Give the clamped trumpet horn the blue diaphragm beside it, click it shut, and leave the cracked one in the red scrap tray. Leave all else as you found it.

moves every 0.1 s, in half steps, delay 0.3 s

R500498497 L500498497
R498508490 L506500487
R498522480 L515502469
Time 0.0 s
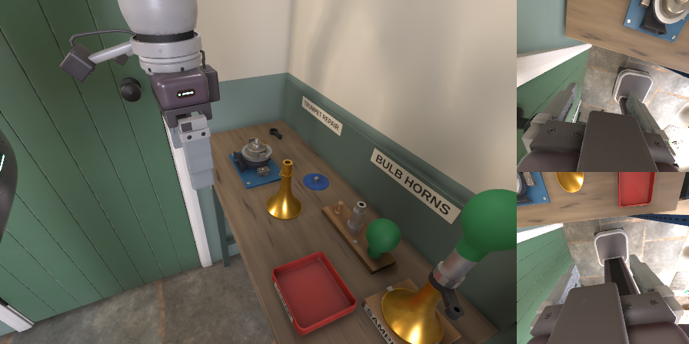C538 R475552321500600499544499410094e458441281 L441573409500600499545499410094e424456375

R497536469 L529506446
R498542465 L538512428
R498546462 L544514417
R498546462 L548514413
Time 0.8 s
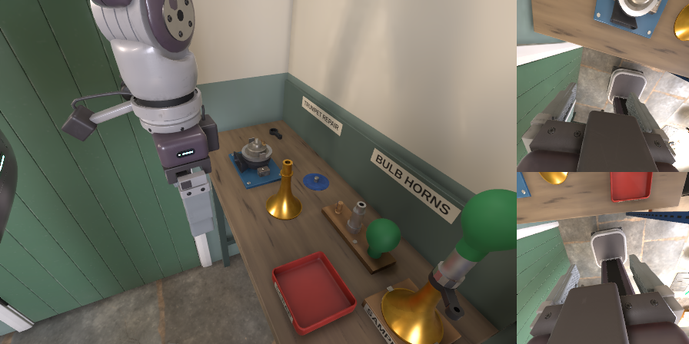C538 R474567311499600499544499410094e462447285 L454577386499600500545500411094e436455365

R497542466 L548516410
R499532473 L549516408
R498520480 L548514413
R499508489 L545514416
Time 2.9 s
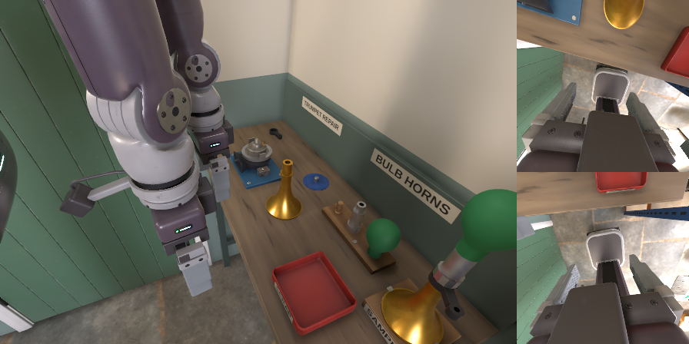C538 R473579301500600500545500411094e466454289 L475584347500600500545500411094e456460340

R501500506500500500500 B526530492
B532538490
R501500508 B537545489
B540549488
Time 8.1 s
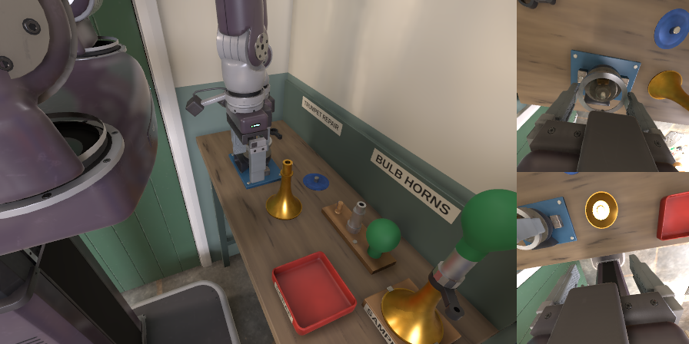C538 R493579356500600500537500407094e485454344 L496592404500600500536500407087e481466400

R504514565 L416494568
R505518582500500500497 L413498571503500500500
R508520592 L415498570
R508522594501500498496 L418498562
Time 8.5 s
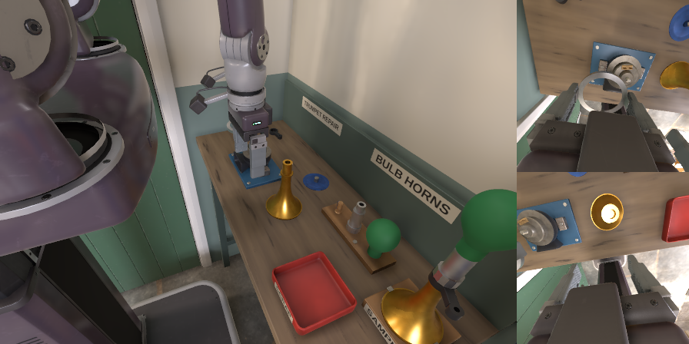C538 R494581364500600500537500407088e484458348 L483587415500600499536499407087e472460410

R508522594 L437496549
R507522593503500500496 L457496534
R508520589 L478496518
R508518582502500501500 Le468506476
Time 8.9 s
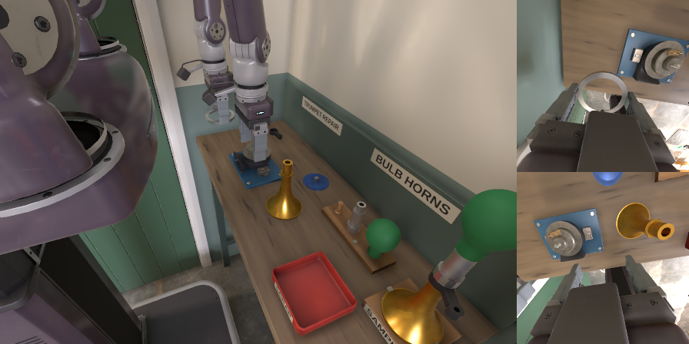C538 R496586384501600499537499407081e482467356 L467587428501600500536500407087e461459423

R505514563 Le475508474
R504510542 L501498498500502500500
R501504521 Le478508477
Le476508475
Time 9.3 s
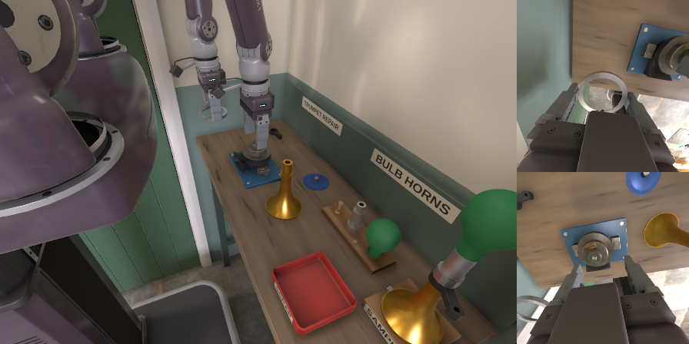C538 R497591401500600499537499407077e481478363 L464586431500600500536500407087e458459424

Le475508474
R500498497 Le475508474
Le475508474
Le475508474
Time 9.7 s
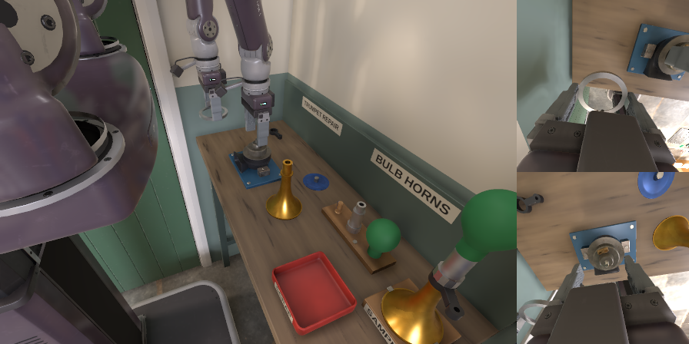C538 R497591404500600499537499407077e481480364 L464586431500600500535500406087e459459424

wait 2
R502494491
R504492488
R503506490
R501524493
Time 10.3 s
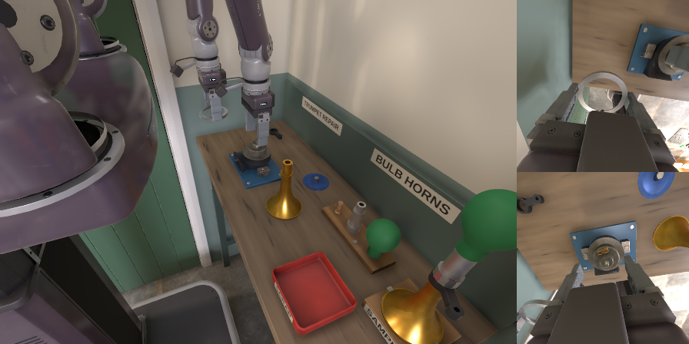C538 R498591404500600500537500407077e481480363 L464587431500600500535500406087e459459425

R500536497
R498540499501500498500
R500536497
R498526496
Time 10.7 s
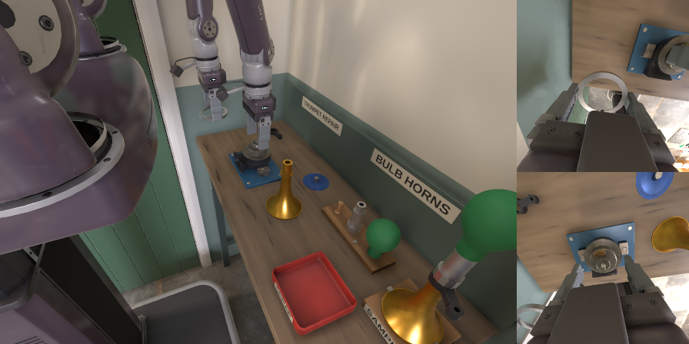C538 R498595403500600499537499407077e482483364 L464587431500600500535500406087e459459425

R500514497
R498506499
hold
hold
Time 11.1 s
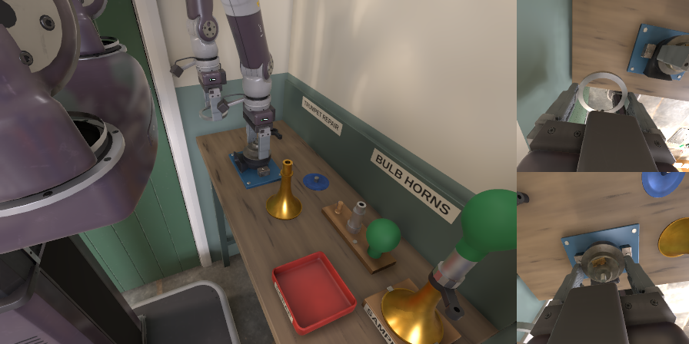C538 R498602402500600500537500407077e482488365 L464587431500600500535500406087e459459425

R500498497500500500468
hold
hold
hold
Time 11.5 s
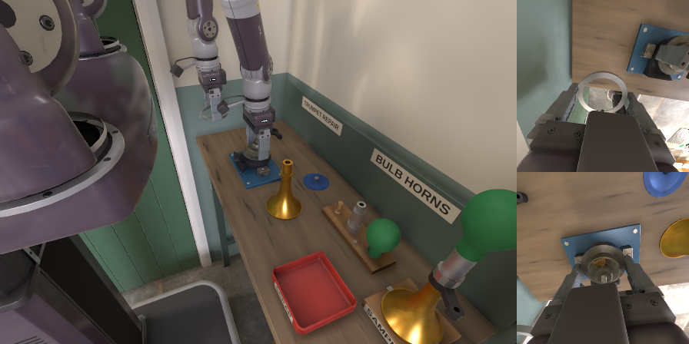C538 R498602403500600500537500407065e482488365 L464587431500600500535500406087e459459425

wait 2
R498476499
R501454498
R514448501
R532458502
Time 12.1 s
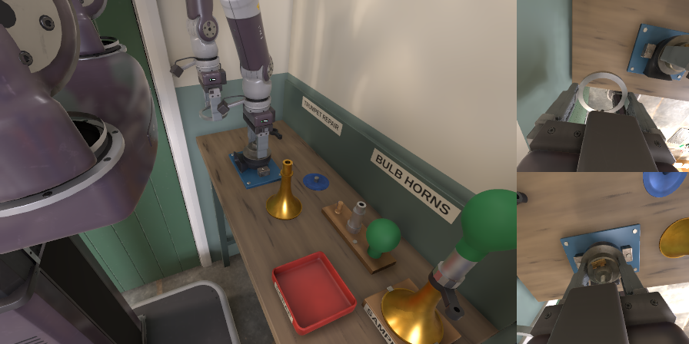C538 R498601403500600500537500407055e482487365 L464587431500600500535500406087e459459425

R558478508
R580498513
R591514515
R591520515
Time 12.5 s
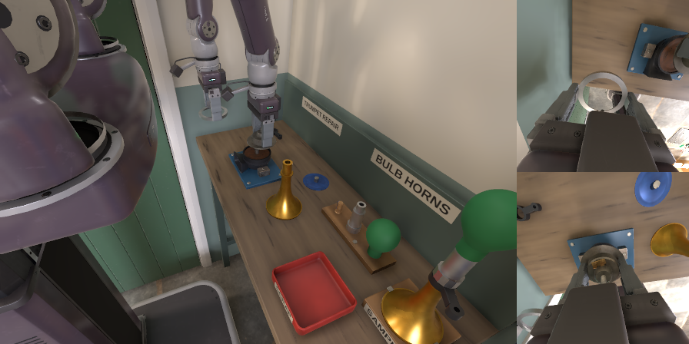C538 R505592404500600500537500407055e485483363 L464586431500600500535500406087e459459425

R569538510
R545558505
R522572502
R507572501
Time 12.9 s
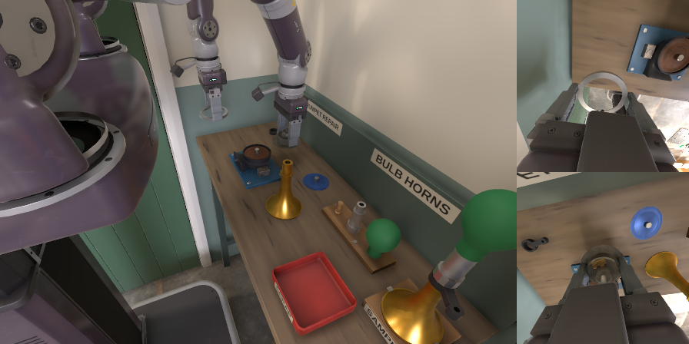C538 R523598407499600499537499407055e494498361 L465587431500600500535500406087e459459425

R498558499
R497540497503500500500
R497520497
hold
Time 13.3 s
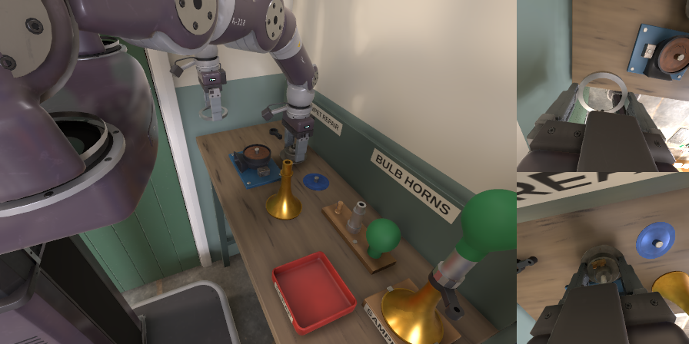C538 R526612408500600499537499407055e495516360 L464587431500600500535500406087e459459425

hold
R498498496500500500517
hold
hold
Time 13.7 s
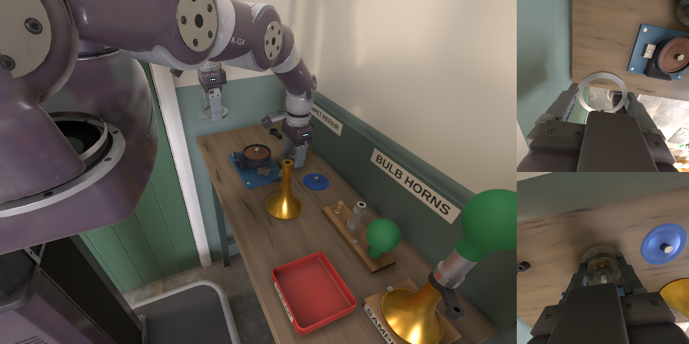C538 R526615408500600500537500407055e495519359 L464587431500600500535500406087e459459425

hold
R498494499
R498478499
R498458499
R497436497
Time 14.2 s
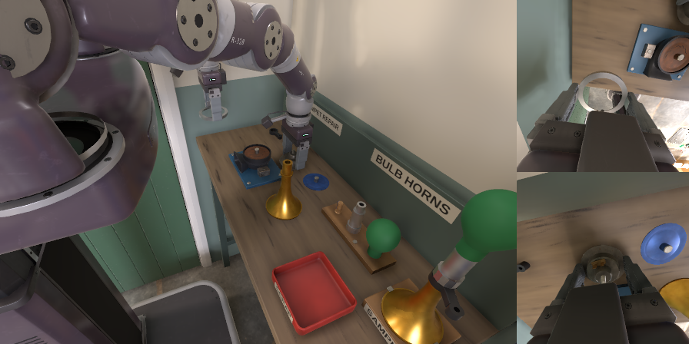C538 R526615408500600500537500407072e495519359 L464587431500600500535500406087e459459425

R491422495
R475428493
R453444488
R431466483
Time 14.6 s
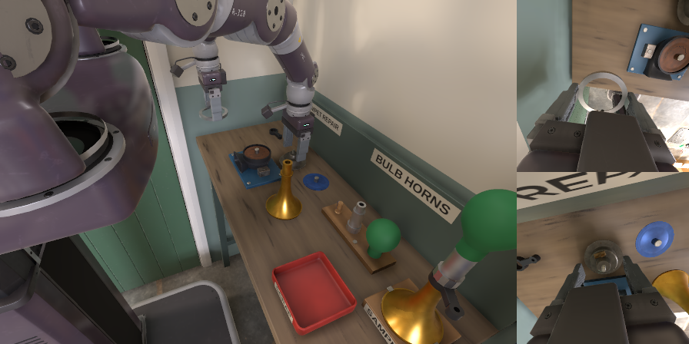C538 R526603408500600501537500407072e495504361 L464587431500600500535500406087e459459425

R416480480500500500460
R411490479
R417492481499500502500
R436496484
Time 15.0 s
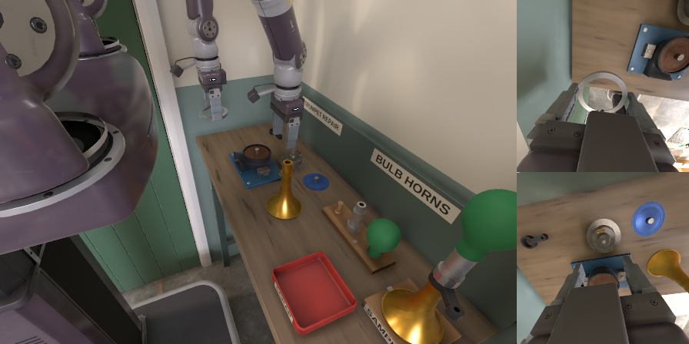C538 R513595405501600501537501407064e489488362 L464587431500600500535500406087e459459425

R458496489
R477498494
hold
hold
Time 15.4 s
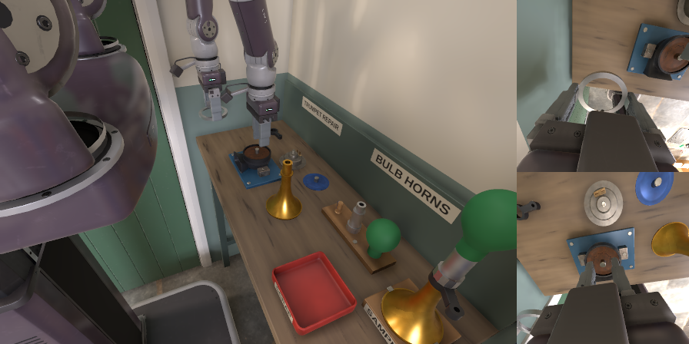C538 R499594402500600500537500407032e482482363 L464587431500600500535500406087e459459425

hold
R500516497
R500534497
R500542497
R500536497
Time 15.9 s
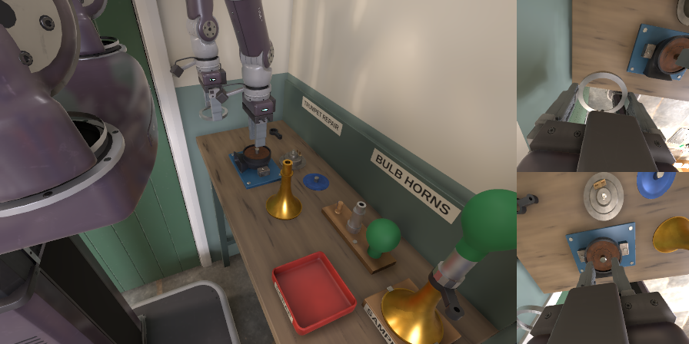C538 R498594402500600500537500407032e482483364 L464587431500600500535500406087e459459425

R498522496
R497508497
R498500499
hold
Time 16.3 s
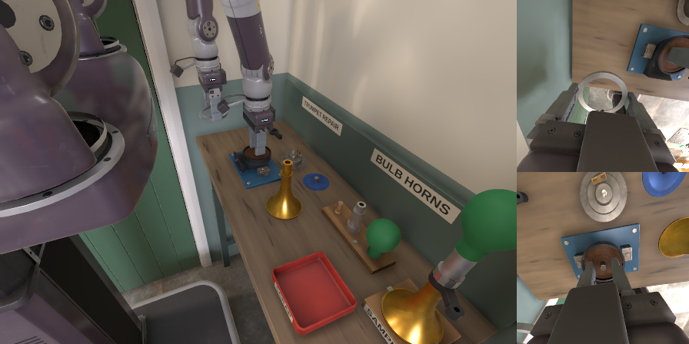C538 R498603402500600500537500407032e482490365 L464587431500600500535500406087e459459425

hold
R500498497500500500476
hold
hold
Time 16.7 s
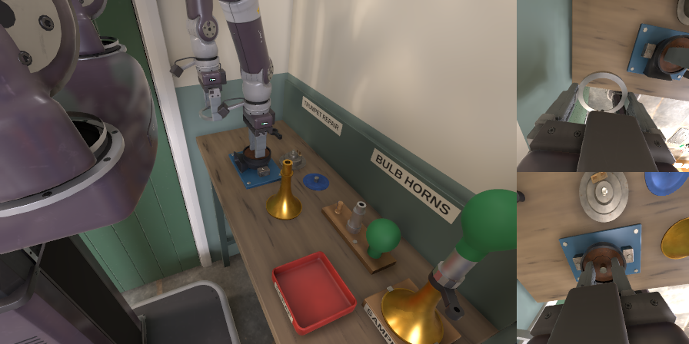C538 R498603402500600500537500407032e482490365 L464587431500600500535500406087e459459425

hold
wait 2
R498476496
R498456490
R496456471
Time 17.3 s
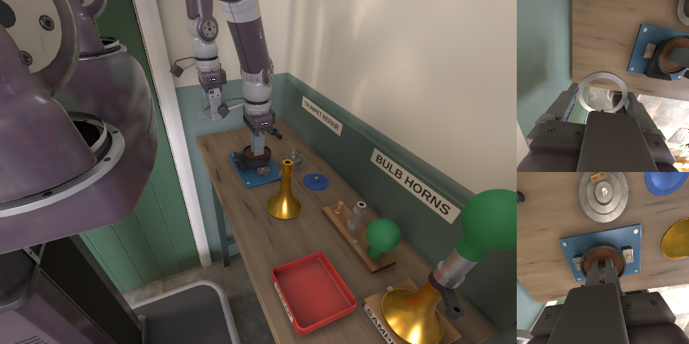C538 R498603402500600500537500407012e482490365 L464587431500600500535500406087e459459425

R495470447
R493488420
R492500403
R489504393
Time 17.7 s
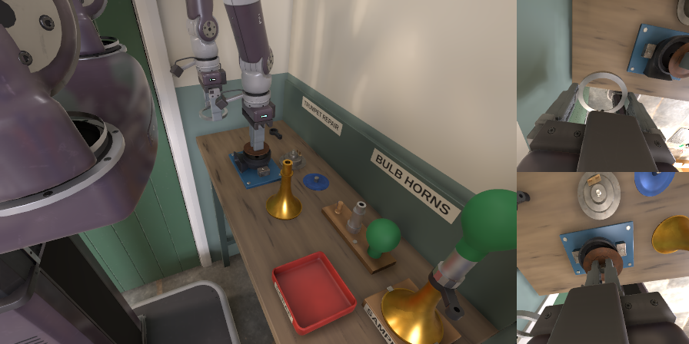C538 R498596397500600500537500407012e482480362 L464587431500600500535500406087e459459425

R490504392
R492504390e524480473
R496504391e530486470
R506504391498500499500
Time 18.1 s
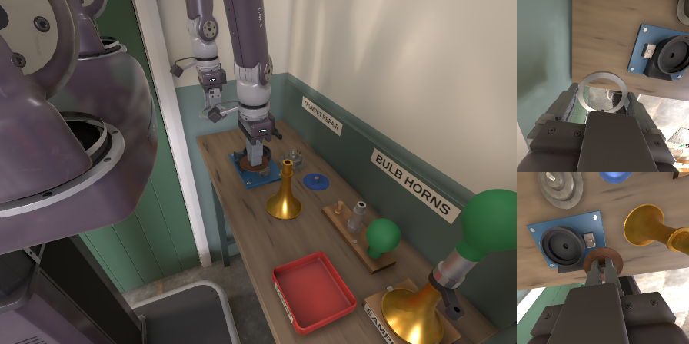C538 R496596376500600501537501407012e485473356 L464587431500600500535500406087e459459425

R516504392
R528502393
R538502394
R547500401
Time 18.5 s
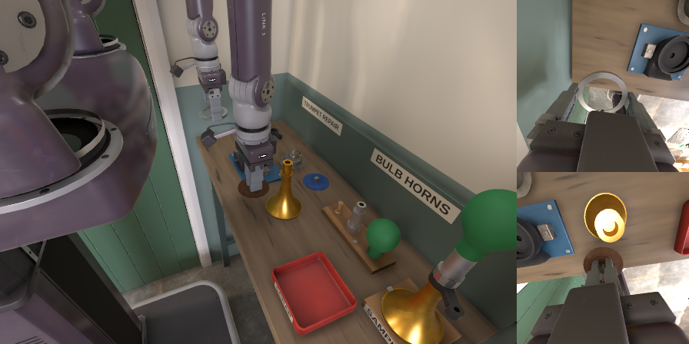C538 R497597353500600500537500407012e493471348 L464587431500600500535500406087e459459425

R554500405
R556500403
R556500403
R557498405
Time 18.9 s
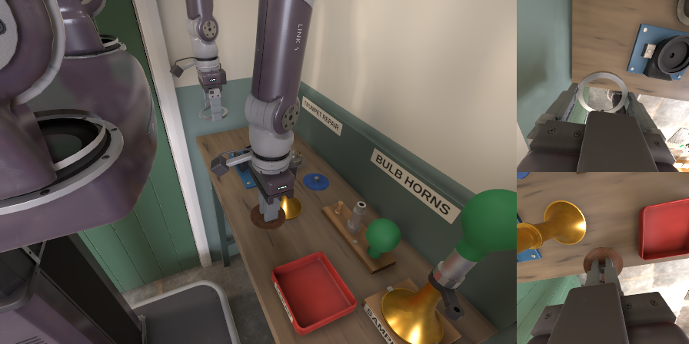C538 R506597333499600501537501407012e507471332 L464587431500600500535500406087e459459425

R556500409
R548514423
R538530441
R522538464
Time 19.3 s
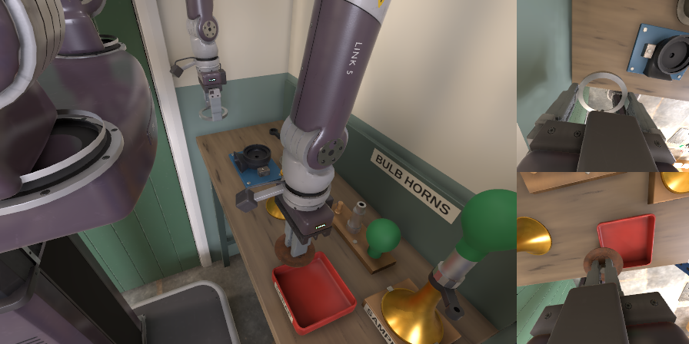C538 R517598313499600501537501407012e517471312 L464587431500600500535500406087e459459425

R510538485
R503524497498500499500
hold
hold
